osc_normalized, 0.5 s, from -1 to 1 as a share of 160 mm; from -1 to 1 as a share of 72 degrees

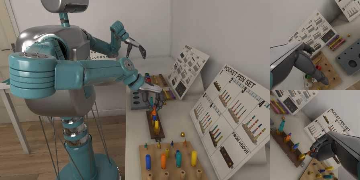R 461 -284 133, 8 2 -100, 97 24 8, 2, tips 15 38 124, 24 54 125, 7 56 125. L 409 238 225, 0 0 -100, -100 0 0, 96, tips 15 12 123, 21 -106 124, 4 -106 125. Base. Camera 388 -909 492, 0 92 -40, 100 -3 -7

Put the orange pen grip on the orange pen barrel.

[0.026, 0.388, 0.074, 0.001, 0.000, 0.265, 1.00, 0.000, 0.000, 0.000, 0.000, 0.000, 0.000, 0.000, 0.000, 0.000, 0.000, 0.000, 0.000, 0.000, 0.000, 0.000, -1.00, 0.000, 0.000, 0.000, 0.000, 0.000, 0.000, 0.000, 0.000, 0.000, 0.000, 0.000, 0.000]
